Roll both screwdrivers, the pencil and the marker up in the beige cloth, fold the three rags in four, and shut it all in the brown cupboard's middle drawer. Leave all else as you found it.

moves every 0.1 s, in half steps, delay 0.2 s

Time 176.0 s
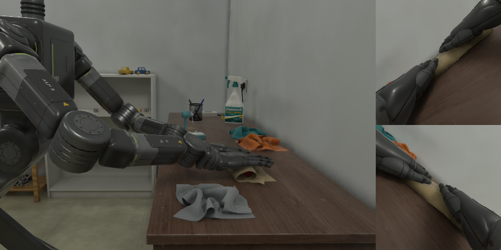C510 R546586467544588519581452534029t553604574i527643597m504653602r482645598l460623585e451538395 L537589496547588488413548509031t558397574i527356597m504347602r483355597l460377585e440553563

R476504496t504498502 L479506498
R479504498 L479506500t498500502
R479504498 L479506500
R479504498 L477506500i500501500
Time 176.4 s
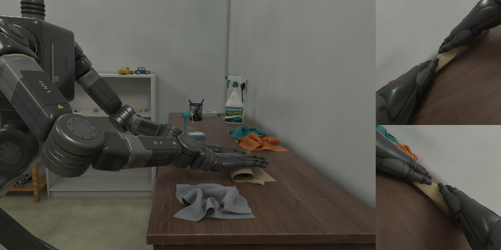C510 R542587466544588519581453534030t557603575i527643597m504653602r482645598l460623585e448539393 L534590495547587489413548509030t557396574i527356596m504347602r483355597l460377585e438554563

R476504496 L477506498t501501502
R476504496 L477506498
R477504498 L477506498i500501500
R478504496t501498502 L477506498t500501502i500501501
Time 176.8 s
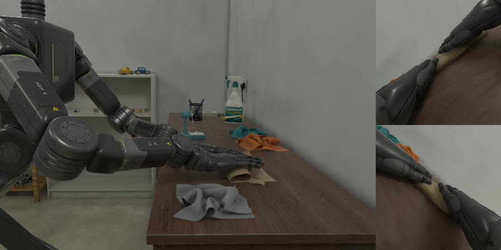C510 R538586466544588519581453534029t556604574i527643597m504653602r482645598l460623585e446540391 L530590495547587489413548509030t556396574i527356596m504347602r483355597l460377585e436556564

R478506496 L479506500
R478504496 L479506500i500502503
R478504496 L479506498t499500500
R478504496t499499503 L477506498t501500499i500503504
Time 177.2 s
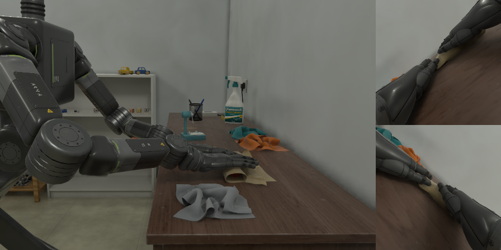C510 R534587465544588519581452534030t558603574i527643597m504653602r482645598l460623585e443541389 L526590495547587489413548509031t556397576i527355594m504347602r483355597l460377584e433557565

R478502496t498500502 L477506498t500499499i500503505l500501502
R480500497 L477506498i500504505
R480502497t498501500 L476506496i500504505
R479502500t499501499 L476508496t501500499l501503504
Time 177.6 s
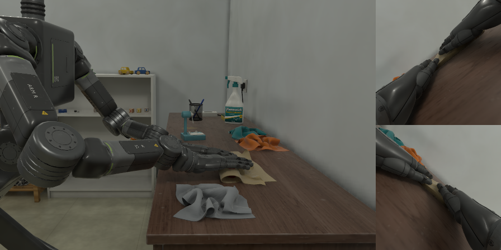C510 R530587464544588518581453534031t556603576i527644596m504653602r482645598l460623585e441542387 L522590494548587489413549509029t556396575i527357598m504347602r483355597l459375582e431558566

R479502498t499501498i500499501 L476508496t500500499l501504505
R479502498500500500500t501500499 L476508496l501505506
R479502498t500501499i500498502 L476508496t499500500i500502501l502505507
R479504498 L476508496l502506507
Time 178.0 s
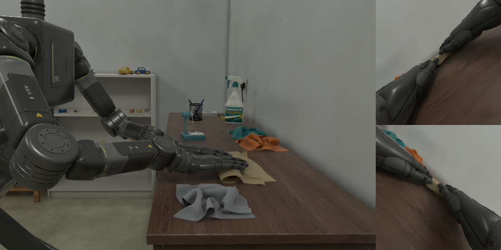C510 R527588464544588518581452534030t555604575i527645595m504653602r482645597l460623585e438543386 L519590493548587490413549509029t556396574i527357598m504347602r483355597l459375582e429559566

R479504498i500497503 L476508496
R479504498t501500500r501499500 L476508496i501500500l502507508
R479504498t501500500 L476510496l502507508
R479506498i501498502 L476510496i500499500
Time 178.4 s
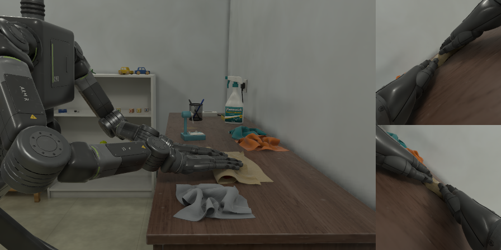C510 R523588463544588518581452534029t556604574i526644596m504653602r482645597l460623585e435544384 L515590493548587490413549509029t555396574i527358598m504347602r483355597l460375583e426560566

R480506497t498500500 L476508496l501508509
R480504497t499500500i501498503m501500501 L476508496
R479504498l500499502 L477510498
R479504498 L479508498r499501501l501506505
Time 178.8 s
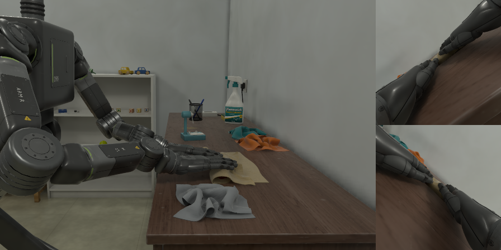C510 R518588463544588518581452534030t555604574i526644596m504654601r483645597l460624584e433544382 L510590492548587490413549509030t555396574i526356596m504347602r483354596l461379588e424562567

R479506498i501497503l500498502 L479508498i501502502l501505505
R479506498i501497503 L479508498r499502503l500502502
R479506498 L479508498r500503504l500499499
R479504498l499499501 L477508498i501503503r500504505l499498498
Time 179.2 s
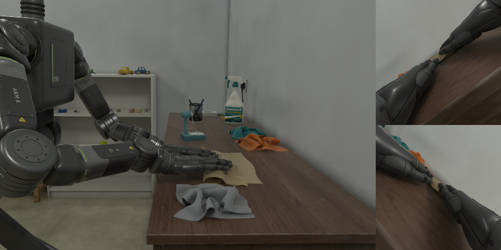C510 R515588462544588518581452534030t555604574i527644596m504654602r483645597l461623585e430545381 L506590491548587489413549509031t555396574i527355595m504346601r482352594l461383591e421563567

R478504496 L477508498l499496496
R479504498m500499501 L477508498i501504504r501505506l499496495
R479506498 L477508498r501506506
R479506498i501497504 L479508498m500501502r501506507l500498498
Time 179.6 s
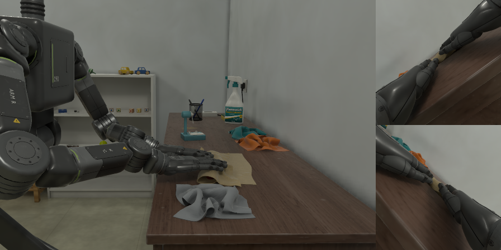C510 R511588462544588518581452534030t555604574i527644596m504654602r483645597l460623585e427545379 L503590491548587489413549509031t555396574i527356596m504346601r482353595l460379587e419564567

R477506498 L477508498i500504504r501507507
R479506498 L477510498m500502502
R480506497 L479510498i500503504r501507508
R483506499i501495505 L483510499r501507508
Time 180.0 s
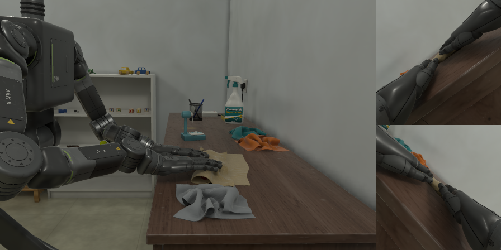C510 R507588461545588518581452534030t555604574i527645595m504654602r483645597l460623585e424545378 L499590490549587489414550509030t555396574i527357597m504346602r482354595l460377585e416564568

R489506499 L487510499r501508508
R492506500m501499502 L492510500r501508508
L494510500r501508509
Ri500495505m501498502
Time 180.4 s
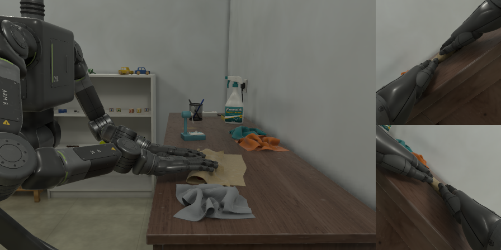C510 R505588461545588518581452534030t555604574i527644596m504654601r483645597l460623585e423545377 L497590490549587489414550509030t555396574i527357598m504346601r482354596l460377585e415565568

Rl500500499 Lr501508509
hold
Li500502502r501509509
Ri500496505l500501500
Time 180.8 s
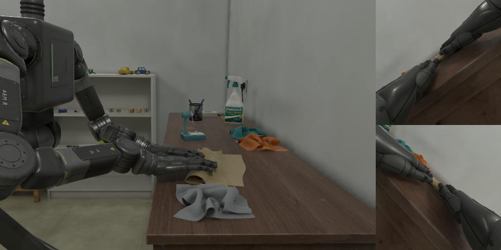C510 R505588461545588518581452534029t555604574i527643597m504653602r483645597l460622585e423545377 L497590490549587489414550509029t555396574i527357598m504346602r482354596l460377585e415565568

Li500501501
Lr501509509
Rl501499501
Lm501502502
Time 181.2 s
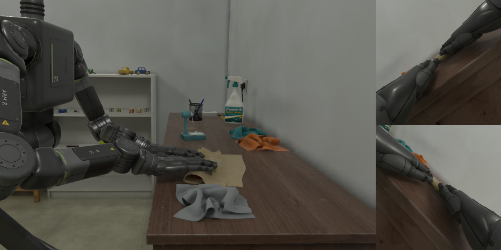C510 R505588461545588518581452534029t555604574i527643597m505653602r483645597l459624584e423545377 L497590490549586489414550509029t555396574i527358598m504347602r482355597l460377585e414565568

Rm500499500 Li501500500
hold
Ri499496504 Li500499499
hold
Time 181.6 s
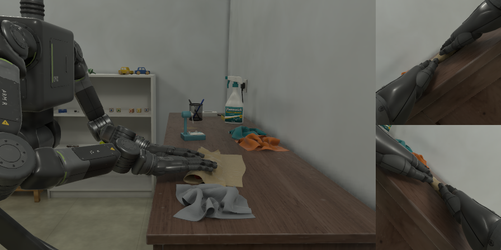C510 R505588461545588518581452534029t555604574i527643597m504652602r483645597l460623585e423545377 L496590490549586490414550509029t555396574i527358598m505346601r483356598l460377585e414565568

Rm500500501 Lr500508508
Lm500502503
hold
hold
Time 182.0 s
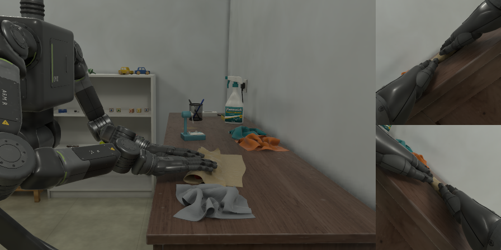C510 R505588461544588518581452534029t555604574i527643597m504653602r483645597l460623585e423545377 L496590490549586490414550509030t555396574i527357597m505346601r483356598l460377585e414565568

Lm500503503r500507508
hold
R500502500m501500500 L502506501
R502494499499500504500 L502498501501500510500m500504504
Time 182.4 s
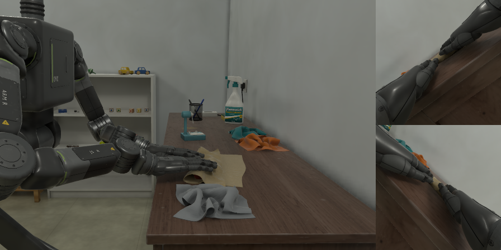C510 R505588461544588518581452534029t555604574i527643597m504653602r483645597l460623585e423545377 L496590490549586489414550509030t555396574i527357597m504346601r482355598l460377585e414565568

R501480498498502507500 L503484503501498512500
R505458496495502510500i500497504 L504464507503498518500r500506506
R510440493494502514500i500500501 L512446511504498522500
R519432488493504519500i500503497m499500500 L526432519505498524500m500499499r500500499e558474500
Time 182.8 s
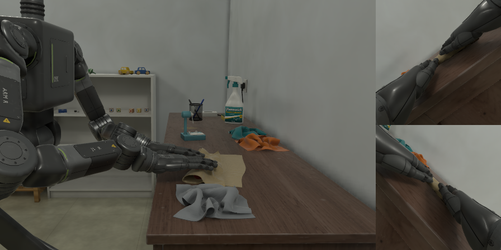C510 R505585460541590517583455534028t555604574i526640601m505653602r483645597l460623585e425543376 L496587490545589491411545509028t555396574i527357597m504349604r483361604l460377585e417564567

R530434483493506521500 L539432528505500526500m500497498r500495495e570466503
R542436480492508523500i500502497 L552436535505502526500m500497497r500494493e575460508
R548442478493508525500 L557440540503502526500r500495495
R552444477493508527500 L560442541503502526500m500499498
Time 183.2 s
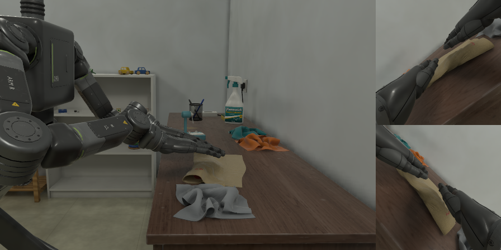C510 R510572457530595511589468532029t555604574i526643598m504653602r483645597l460623585e435533374 L503575495530595494405530510030t555396574i527357597m504346602r483358600l460377585e429559567

R550444477493508527500 L560442541506502527500m500497497r500499499
R549442476493510525500 L559442539505504526500m500497497
R547442476493510525500 L559442539505504526500
R549442476493510525500e553454524 L559442539503502526500m500498498
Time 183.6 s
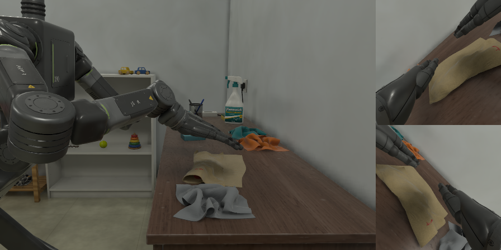C510 R519562452513599505595486528029t555604574i527643597m504653602r483645597l460623585e446525377 L514564503512599497401512512030t555396574i527357597m504346602r483356598l460377585e442549568

R547446476492508523500e549454527 L557444538503502524500
R543450477491508521500 L552448535504502522500
R534460482495506518500 L542456530503502518500m500501500
R522470490496504514500 L526470519504502513500m500501501
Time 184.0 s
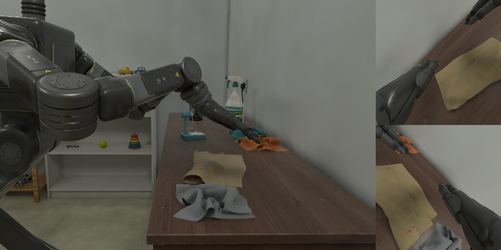C510 R528552446497600500597503523029t555604574i527643597m504653602r483645597l460623585e455516382 L525554510495600500401495514031t555396574i527357597m504345600r483355598l460377585e454538566

R513482494 L516480512502500508500m500501501
R504490499 L506490507m500501501
Lm500501501
hold
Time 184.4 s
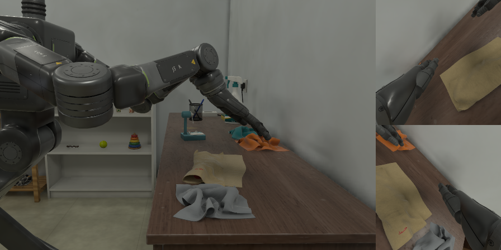C510 R532548445490600498597510521029t555604574i527643597m504653602r483645597l460623585e459513385 L529549513488599501402488514030t555396574i527357597m504346602r483355598l460377585e458533564

hold
hold
R498498501
hold
R498498499 L498500501
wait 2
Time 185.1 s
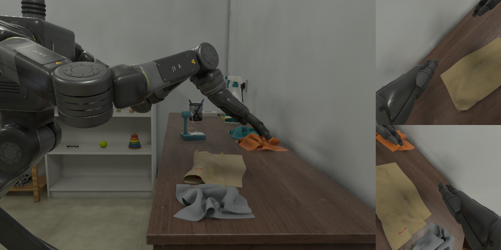C510 R532548444491600498597509521029t555604574i527643597m504653602r483645597l460623585e458513385 L529550513488599501402488514030t555396574i527357597m504347602r483355598l460377585e458533564

hold
Lt502501501i500501501
Lt516514509i498507508m500504505r500501501
Lt523541526i496520518m500517514r501508508l501502503
Lt506571542i495528522m500532519r503521517l504504506
Lt466589543i496528518m500537517r504527519l508511511
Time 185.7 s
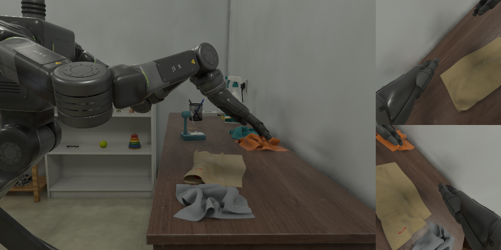C510 R531548444491600498597509521029t555604574i527643597m504653602r483645597l460623585e458513384 L529550513488599501402488514033t565403579i526361602m504349605r483356598l460377585e458533564

Lt445577525i498519510m500526509l510516514
Lt454547508i499510505m500516504r502517507
R499498502 Lt476524497r501511504
Lt491510497
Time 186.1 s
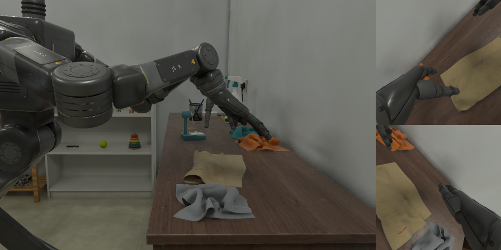C510 R532548444491600498597509521029t555604574i527643597m504653602r483645597l460623585e458513384 L529550513488599501402488514096t528503626i521393624m504390625r487385619l470393600e458533564

Rt502499501i500500501 Lt493504499l501501501
Rt516486508i499493508m500496504r500499502 Ll501501501
Rt522459526i497484515m500483514r501492509l501498503 Lt496500500l501501501
Rt506430542i495469523m500469519r503482516l504495506 Ll501500500
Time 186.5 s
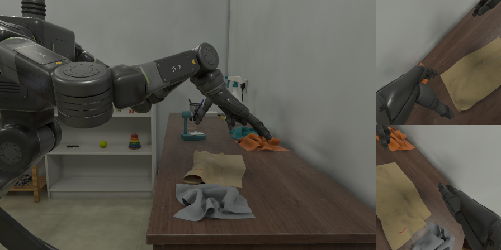C510 R532548445491600498597509521031t560601576i526642599m504652603r483644597l460623585e458513385 L529550513488599501402488514096t517512623i521396625m505393625r487393622l472395602e458533564

Rt466411542i496470519m500468516r504475518l508489512 Ll500499500
Rt445422526m500470510r503472515l510484514
Rt454452507
Rt476476498r501488504
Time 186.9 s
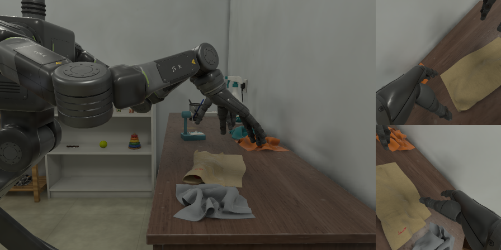C510 R532548445491600498597509521078t556523623i522611622m504620622r486623615l466615594e458513385 L529550513488599501402488514096t515512623i521396625m505393625r487393622l472396603e458533564

Rt490491497
Rt493496499l501500500
hold
hold
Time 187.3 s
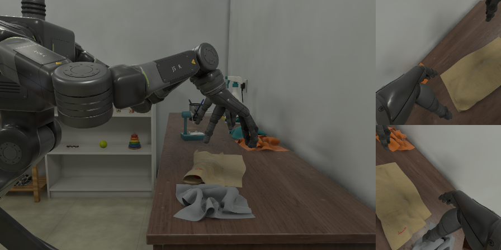C510 R532548445491600498597509521096t519488623i521606624m504607626r487607621l472602604e458513385 L529550513488599501402488514096t515512623i521396625m505393625r487393622l472397603e458533564

hold
R498500501t499502501i500495502m500498500r500498500l500497501 L500500500t500498501i500502501m499502500r500502500l500502501
R499502502t499507502i500488502m500493500r500492500l500493504 L502502499499500498500t500493502i500507501m499508500r500508500l500506503
R499506502t499512501i500484501m500488499r500487500l500489505 L505506495499502498500t500488502i500512501m500512500r500512500l500510505
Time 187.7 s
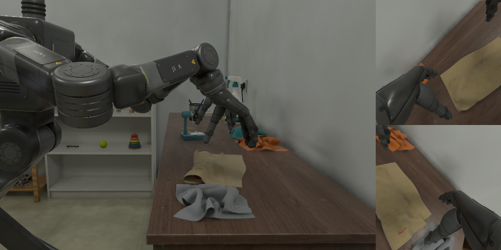C510 R532549445491600498597509521096t515488623i521604625m504605626r488605621l473599605e458514385 L529550513489599501402488514096t515512623i521397625m504394625r487394622l472399604e458533564

R499508504499500498500t500512501m500489500r500487500l500489503 L510508491499502496500t500487501i500511500m500511500r500512500l500511504
R499512504501500498500t500510500i500491499m500488500r500487500l500490502 L513512488499502496500t500490500i500509500m500512500r500512500l500512502
R500514506501500496500t500510500i500490500m500488501r500487500l500489500 L515514487499502496500i500510500m500512500r500512500l500511501
R500516506t500511500i500488500m500488500r500488500l500489500 L516514485499502496500i500510500m500512500r500512500l500512500
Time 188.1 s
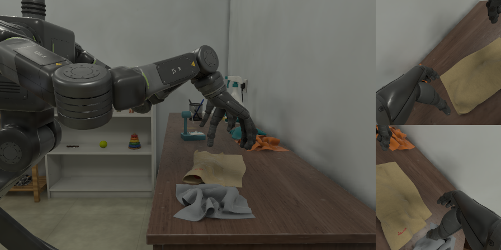C510 R532550445492600498597509521074t515501625i521589625m504593625r488591621l473586609e458515385 L531552511490600501402490515075t515498626i521410626m504407625r487408622l473413609e458533563

R500516506501500496500t500510500i500488500m500488500r500488500l500489500 L516514485501502496500t500498498i500509500m500512500r500512500l500512500
R500516506t500509500i500488500m500488500r500488500l500488500 L516514485500502494500t500493499i500510499m500512499r500512500l500512500
R500516506501502496500t500510500i500488500m500488500r500488500l500490500 L516514485498504494500t500490500i500512500m500512500r500512500l500510500
R500516506t500510500i500490500m500487500r500489500l500495500 L517514487t500489500i500513500m500512500r500512500l500505500
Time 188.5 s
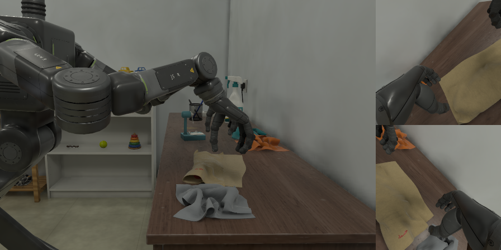C510 R532554446494600499598506521044t515515625i521572625m504575626r488573621l473570609e457517385 L535555508494600501402493517052t515492624i521424625m504425625r487425622l472430609e458534560

R500518506501500496500t500511500i500495500m500494500r500495500l500498500 L517514487499502496500t500488500i500511500m500510500r500505500l500503500
R502516506t500511500i500497500m500494500r500496500l500499500 L517514487500502494500t500489500m500505500r500505500
R500516506501500496500t500507498i500495499m500497499 L516516485t500488500m500503500
R500514506t500502500i500499500 L516514485499504496500t500498500i500502500
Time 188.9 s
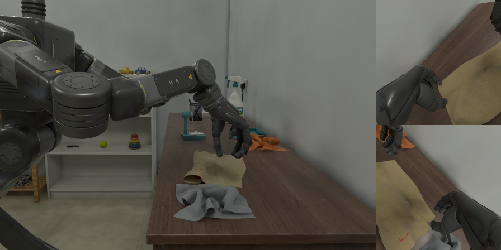C510 R533558447496600499598504520022t515528625i521564625m504565626r488565621l473566609e457519385 L539559505496600501402496519027t515478625i521437625m504436625r487434622l472434609e459534557

R500516506501500496500t500505498i500498499m500498499 L517514487499504496500t501492498i500505499m500503499
R500518506t501513497i499495499m500497499 L515516487498502494500t500496500i500499500m500500499
R500518506501500496500t500501500i499500500m499500500 L513518488498502494500t500492498i500502499m500501499
R499520504t501505499i500497500m500499500 L510520491t499501501i500497501m500499501
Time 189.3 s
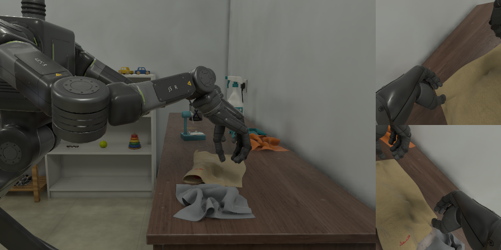C510 R533562448499600500598501520009t516536622i521559624m504562624r488564621l473566609e456521386 L543562502499600500402499521017t516470624i521439625m504438625r487436622l472434609e459534555

R499522504t499493502i500504501m500502501 L509520493t500500501m500499501
R499524502 L505524495t500501501
R499524502 L503524495499500498500
R498526501 L501526498
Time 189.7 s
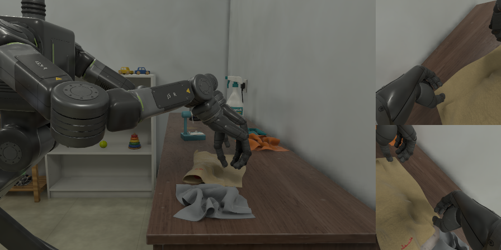C510 R534567448499600500598501520016t515531624i521562625m504563625r488564621l473566609e455523386 L544567500500600500402500521018t515470625i521437626m504437625r487436622l472434609e459535552

R498526501 L501524498
R498524501 L499524498
R498520501 L498522501
R499514502 L498516501
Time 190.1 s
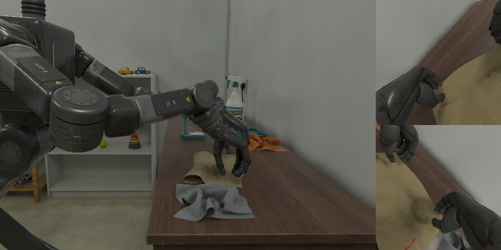C510 R534572448499600500598501520018t515530624i521563625m504563625r488564621l473566609e454525387 L545572500500600500402500521018t515469624i521437626m504437625r487436622l472434609e458536551

R499508502e502498499 L498508501
L500502500
R498498501
hold
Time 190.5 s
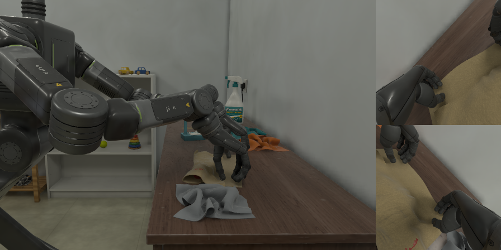C510 R534574448500600500598500520018t515530624i521563625m504563625r488564621l473566609e454525387 L545574500500600500402500521018t515469624i521437626m504437625r487436622l472434609e458537551

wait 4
L496496501
hold
hold
hold
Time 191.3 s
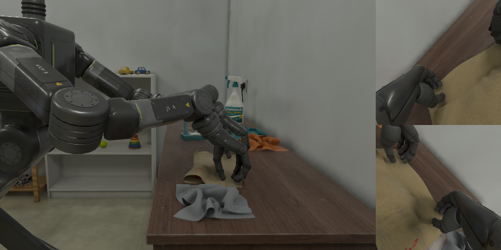C510 R534574448499600500598501520018t515530624i521563625m504563625r488564621l473566609e454525387 L545574499500600500402500521018t515469624i521437626m504437625r487436622l472434609e458537551

L499498502
L499500502
R498500501 L499502502
R498502501
R498504501 L498502501
R499504502 L498502501
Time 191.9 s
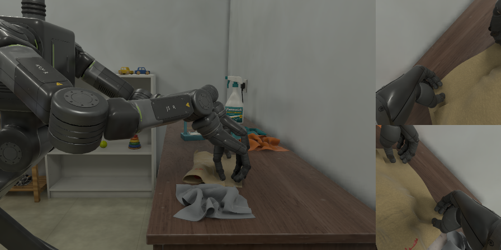C510 R534574448499600500598500520018t515530624i521563625m504563625r488564621l473566609e454526387 L545574500500600500402500521018t515469624i521437626m504437625r487436622l472434609e458538551

R499504502 L498504501
L499504502
R498504501 Li500500499
Rt501500500 L496504501
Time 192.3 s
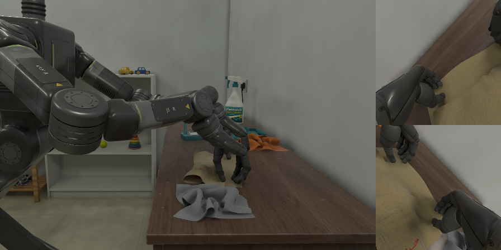C510 R534575448500600500598500520018t514530624i521563625m504563625r488564621l473566609e454526387 L545575499501600500402501521018t515469624i521437626m504437625r487436622l472434609e457538551

L496504501
hold
L499504502i501500500
Rt501501500 Lt500501500
Ri501500500
Rt502501500 Li500499501
Ri501501500
R501502504i500501500 L499504502
R507502504 L501504504
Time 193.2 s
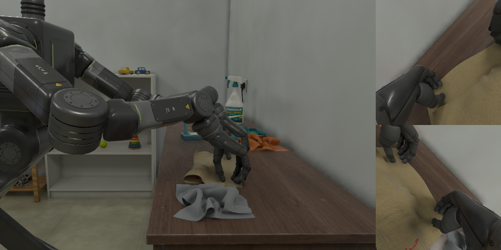C510 R534575448500600500598500520018t515530624i522563625m504563625r488564621l473566609e454526387 L545575499501600500402501521018t515470624i521438625m504437625r487436622l472434609e458538551

R514502504500498500500 L505504505501498502500
R520502505 L510502507
R526502505500496500500 L513502509
R529502506499496498500 L513504509500496500500i500497501m500499501
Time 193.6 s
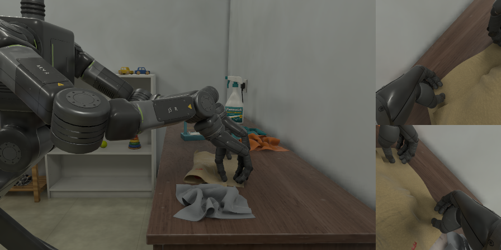C510 R537575449499600500598501521019t516530624i521563625m504563625r488564621l473566609e456526389 L547575500500600500402500521017t515470624i521438625m504437625r487436622l472434609e458537550

R529502506499496498500 L512504507
R529502506500496500500t500502500 L513504509500496500500i499496501m500498501
R529502506500496500500 L513504509
R531502506t499502500 L513504509501496502500
